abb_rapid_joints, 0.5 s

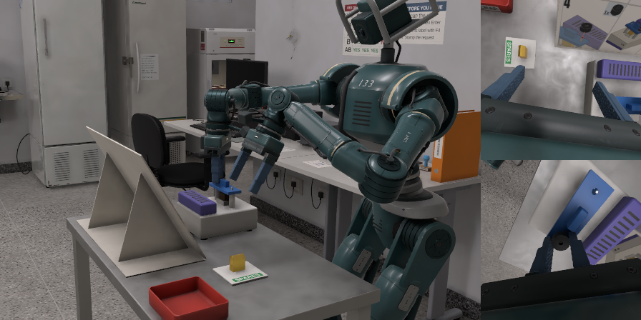R joints 85 12 -83 75 -96 94 -89, 512 -17 132, 1 0 -100, 47 88 0, 26. L joints 59 42 -48 117 -131 105 62, 497 204 175, 47 6 -88, 14 -99 1, 110. Torso joints 426. Base. Camera 820 1393 503, -25 -94 -22, -97 25 1
T_ROB_R: MoveAbsJ [85.3,11.9,-83.2,75.3,-96.3,94.4,-89.3], vmax, fine, tool0;
T_ROB_R: g_MoveTo 26.4;
T_ROB_L: MoveAbsJ [58.5,41.9,-48.3,117.4,-130.9,105.0,62.1], vmax, fine, tool0;
T_ROB_L: g_MoveTo 110.0;
Set_torso [426.1];
Set_base [0.0,0.0,0.0];

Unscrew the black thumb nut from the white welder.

T_ROB_R: MoveAbsJ [85.1,11.9,-83.1,75.2,-96.5,94.6,-81.0], vmax, fine, tool0;
T_ROB_R: g_MoveTo 36.4;
